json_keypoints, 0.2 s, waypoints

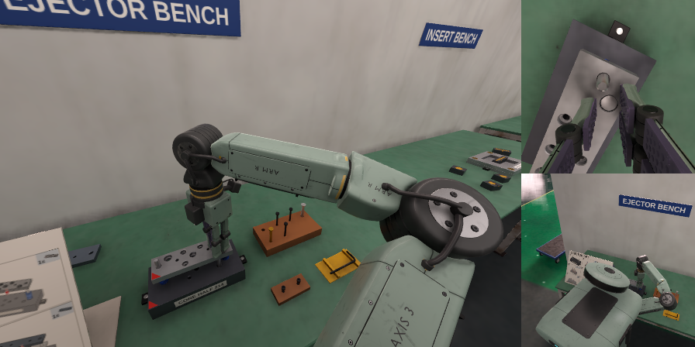R 586 -11 119, -1 0 -100, -82 -57 1, 21. Base. Camera 243 -25 496, 84 -24 -49, -27 -96 0
{"arm": {"points": [587.1, -10.7, 239.4, 602.9, 0.8, 119.3, 569.6, -22.6, 119.6]}, "base": [0.0, 0.0, 0.000]}

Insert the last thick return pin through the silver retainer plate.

{"arm": {"points": [587.4, -12.9, 258.2, 603.3, -1.4, 138.1, 570.0, -24.7, 138.3]}, "base": [0.1, 0.1, 0.000]}
